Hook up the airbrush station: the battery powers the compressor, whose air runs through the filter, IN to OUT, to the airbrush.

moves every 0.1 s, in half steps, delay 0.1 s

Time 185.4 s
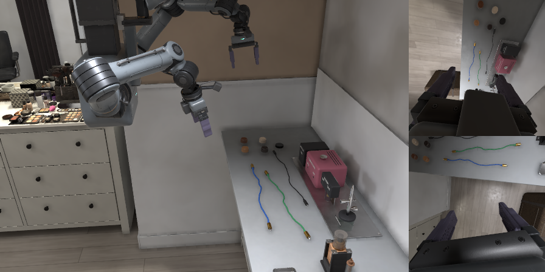C527 R492642538522596519536510407094e426572470 L539616639512599488599488504094e461555680

hold
R500496500 L500496500
R500486500e500486500 L500486500e500486500
R500472500e500470500 L500472500e502470501
R500460500e500460500 L500460500e500460500
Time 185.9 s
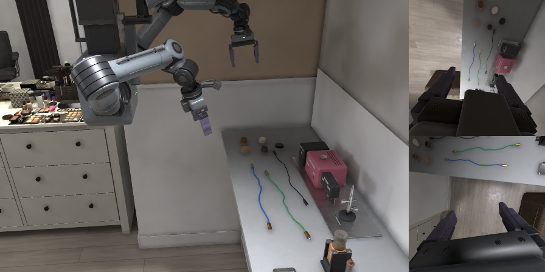C527 R492638538522596519536510407094e426569470 L539613639512599488599488504094e461551679

R500452500e497456501 L500454500e500456496
R500450500e497456501 L500450500e498456495
R500454500e500458500 L500454500e499458497
R500460500e500460500 L500460500e500460500
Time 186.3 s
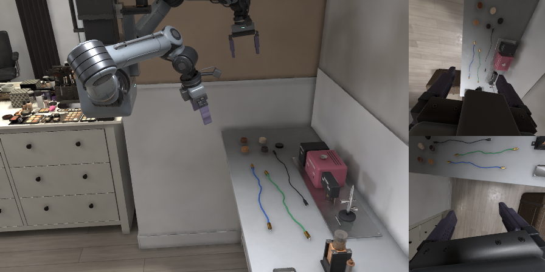C527 R492627539522596519536510407094e426560470 L539602639512599488599488504094e460542679

R500462500e500460500 L500462500e500460500
R500462500e500460500 L500460500e500460500
R500462500e500460500 L500460500e500460500
R500460500e500460500 L502460501e500460500
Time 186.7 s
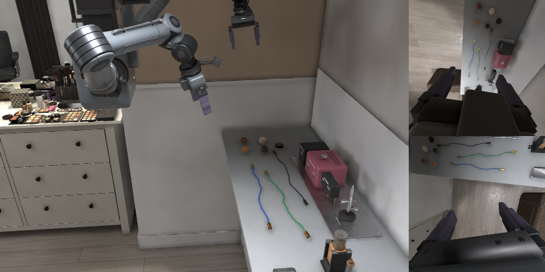C527 R492619539522596519536510407094e426551470 L539593639512599488599488504094e460533679

R500458500e500460500 L500460500e500460500
R500460500e500460500 L500460500e500460500
R500462500e500460500 L500462500e502462501
R500468500e503462499 L500468500e502464505
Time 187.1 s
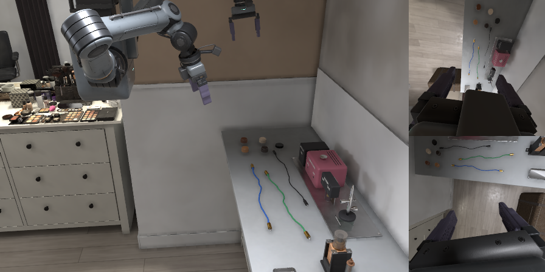C527 R492610539522596519536510407094e426542470 L539584639512599488599488504094e460524679

R500476500e505468498 L500478500e503468508
L500490500
R500498500
hold
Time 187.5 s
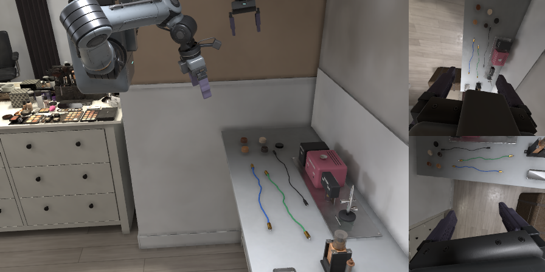C527 R492607539522596519536510407094e427538470 L539582639512599488599488504094e461520680

hold
L500498500
hold
B501499496
B503497488
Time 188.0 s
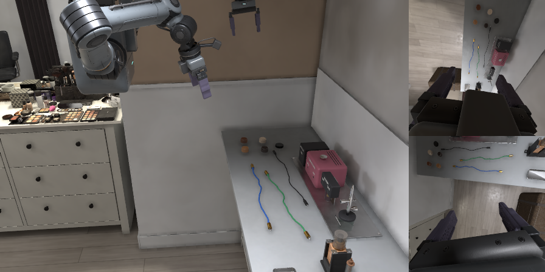C527 R492607538522596519536510407094e426538469 L539582638512599488599488504094e461520679

B505494479
B506491470
B508488461
B509486453
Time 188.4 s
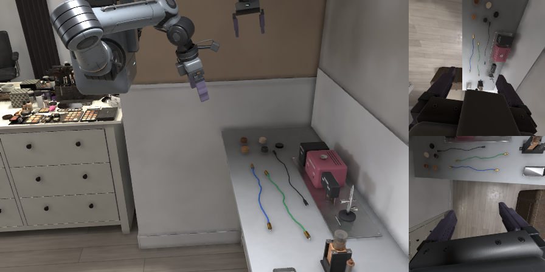C527 R490607531523596517530510405094e420538466 L543581628512599487599488498094e467520673

B511484446
B512483440
B513481434
B514479430
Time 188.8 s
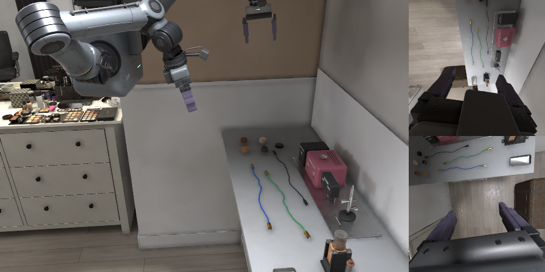C527 R481607507526596513512510401094e397538455 L551581592509599486597488479094e487520648

B515478426
B516477423
B516476421
B515476420
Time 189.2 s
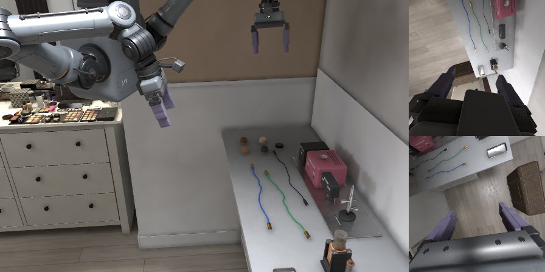C527 R464607480528596506489510401094e369538449 L551581547505599484590488457094e503520615

B515476420
B515477422
B515478425
B515479428
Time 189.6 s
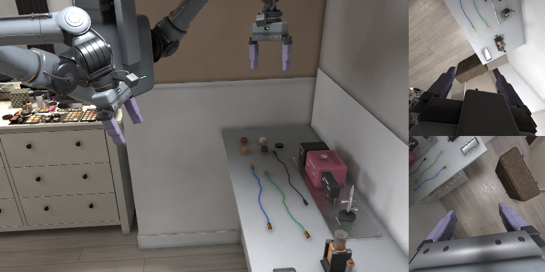C527 R439607458529596499465510407094e340538451 L540581501501599483577488437094e510520580

B514480433
B512481438
B511483444
B510486451
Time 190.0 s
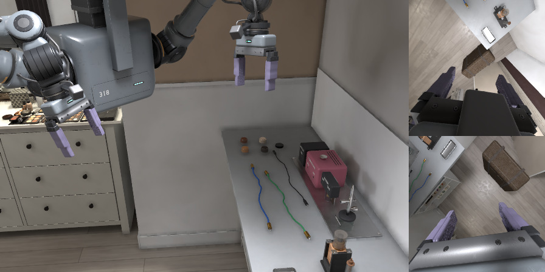C527 R415607444528596494447510416094e318538457 L523581466498599483562488423094e509520550

B509489459
B507491467
B505493475
B503495485
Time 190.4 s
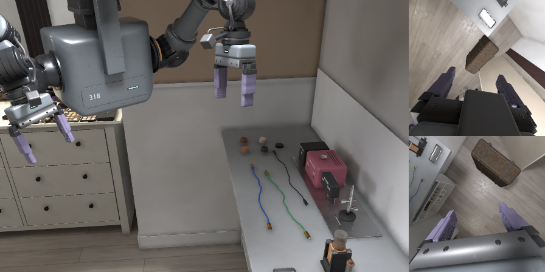C527 R400607438527596490437510423094e306538462 L510581447496599484552488416094e506520535

B501498494
hold
hold
hold
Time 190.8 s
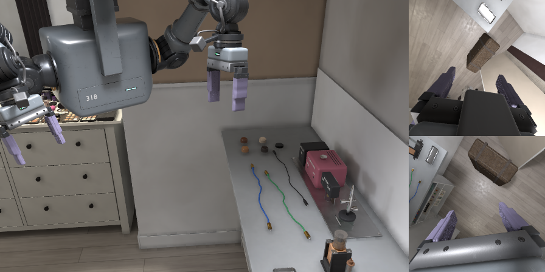C527 R397607438527596490436510424094e305538462 L508581445496599484551488415094e506520533

hold
hold
L499502497
L496508494499498502500
L491514490500494504500
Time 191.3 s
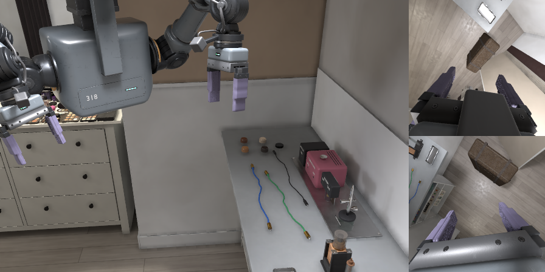C527 R397607438527596490436510424094e305538462 L507582444495599483551488415094e506520533

L488520487500492506500
L485524483498490510500
L482530480498488512500e525530484
L480532475498484512500e527536480
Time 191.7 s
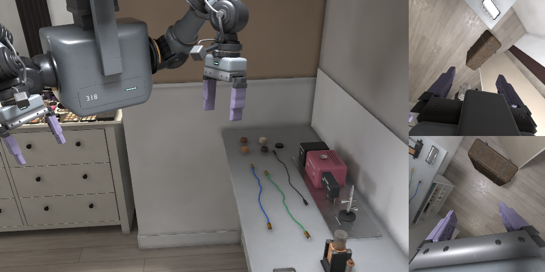C527 R397607438527596490436510424094e305538462 L504588441490598482559491419094e510525530

L478536472499482515500e527540480
L475540471497478518500e529544481
L473542470498476521500e532552483
L475544471500472523500e533556481
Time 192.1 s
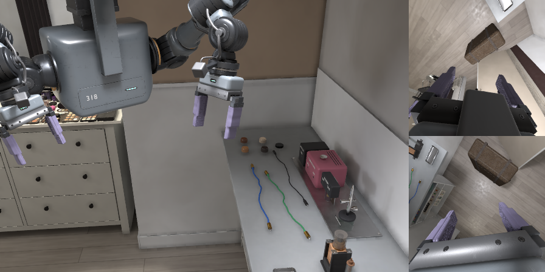C527 R397607438527596490436510424094e305538462 L498596434480596478572499430094e516535525

L475544469499468525500e534562483
L478544468500464528500e535568486
L483544468503460531500e534574485
L489544468505456532500e532578489
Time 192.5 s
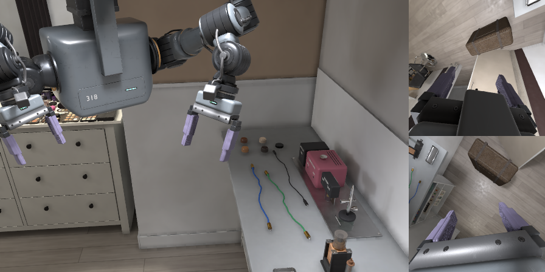C527 R397607438527596490436510424094e305538462 L493606427467590472586517452094e523550521

L496546471506452534500e534584496
L504546474507448537500e533588502
L515550473509444538500e530594505
L524552477513440539500e524594509
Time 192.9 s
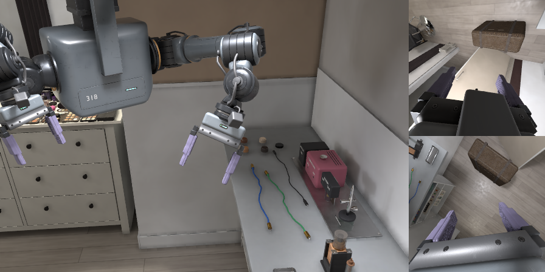C527 R397607438527596490436510424094e305538462 L494615422457583463590540485094e529564521

L537556482516436541500e525590518
L550560487518434541500e520592525
L562566494520434542500e516594530
L571574504522432543500e514594535
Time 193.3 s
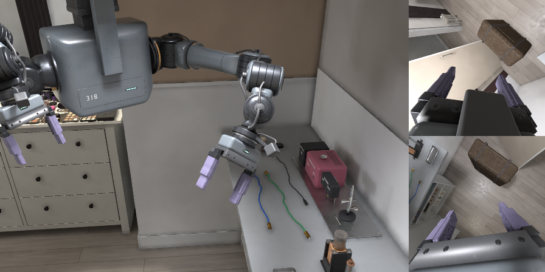C527 R397607438527596490436510424094e305538462 L503628418454574451569565533094e534584524

L581580512524428544500e511590543
L589586524525426542500e510586551
L593592536525428540500e505584553
L597598548528428539500e501576554
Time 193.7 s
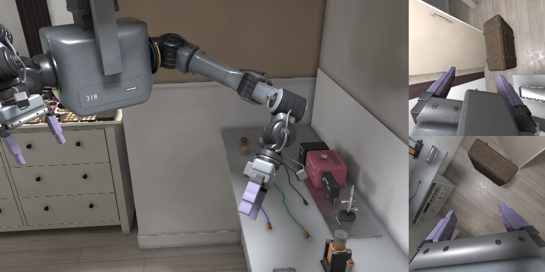C527 R397607438527596490436510424094e305538462 L524649423462570440509568573094e536609536

L601602560529428537500e498570559
L600602573528428534500e496564561
L598602585528428534500e494558564
L593598592526432532500e493550564
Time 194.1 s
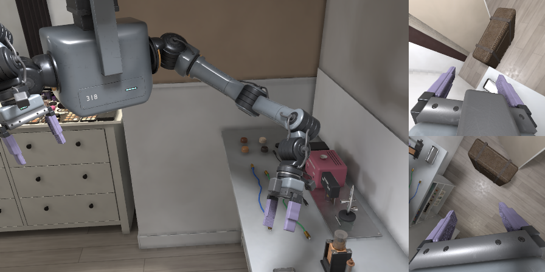C527 R397607438527596490436510424094e305538462 L547672439476575438450545574094e535623550

L590596601526434527500e491544563
L583590607526436523500e489538562
L573584610524440520500e490532560
L568576612523442519500e488528558
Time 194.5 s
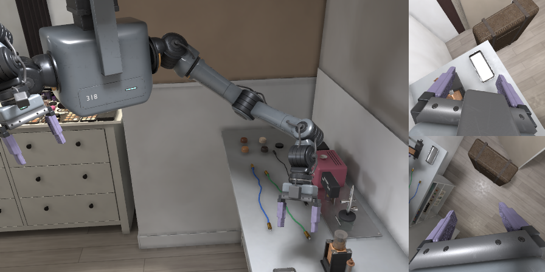C527 R397607438527596490436510424094e305538462 L565692463490583445413520545094e533631563

L563566610520446516500e490522554
L553558606518452514500e489516550
L547552602517456511500e492514544
L539544592516460508500e491512539
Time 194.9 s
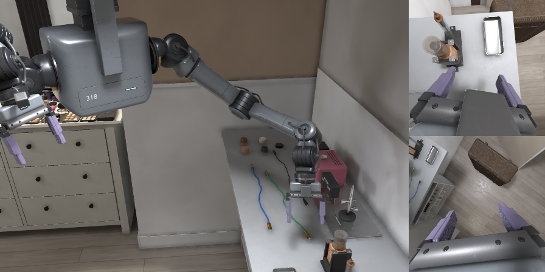C527 R397607438527596490436510424094e305538462 L577705487500589455401505510094e531636575

L533534581514466508500e491508533
L527526568511470504500
L521522557509476504500
L513516544507482503500
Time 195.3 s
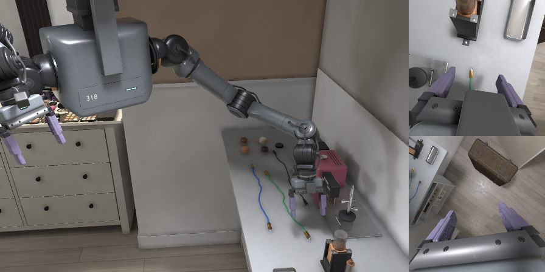C527 R397607438527596490436510424094e305538462 L583711501505593463401501489094e530637580

L510510530506488502500
L506506517
hold
hold
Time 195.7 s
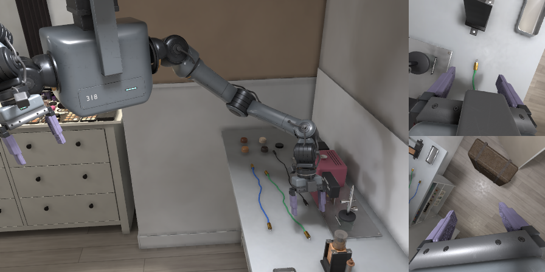C527 R397607438527596490436510424094e305538462 L585713507506594466402500482094e530637583

hold
hold
L500518500500498500460
L500538500500498500460
L497550501500498500460
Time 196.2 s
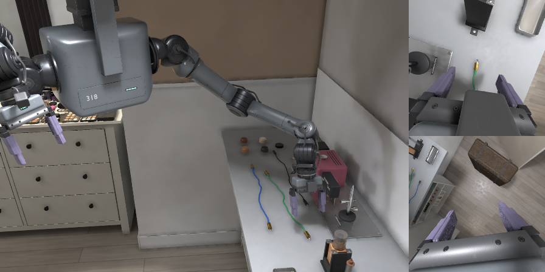C527 R397607438527596490436510424094e305538462 L585716507506594466402500481094e529638582

L499552502
L499554502501498498500
L500550500
L500530500500498500500
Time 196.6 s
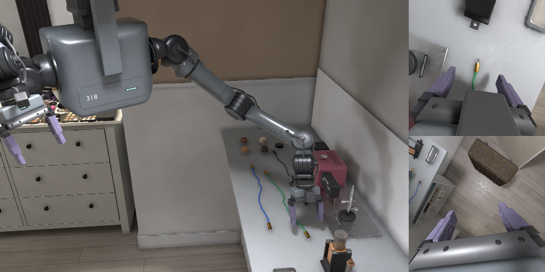C527 R397607438527596490436510424094e305538462 L585728507507594467402500480094e527640578

L500508500
L502500501500500500460
L499500502500500500472
hold
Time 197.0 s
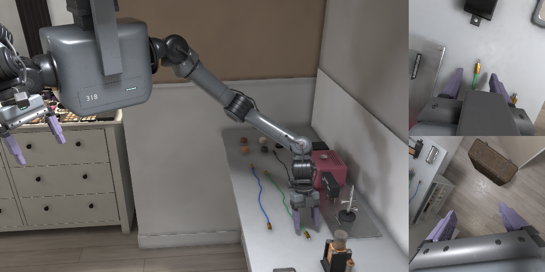C527 R397607438527596490436510424094e305538462 L585730507507594467402500479046e527640578

hold
hold
L502516494500500500488
L504532489
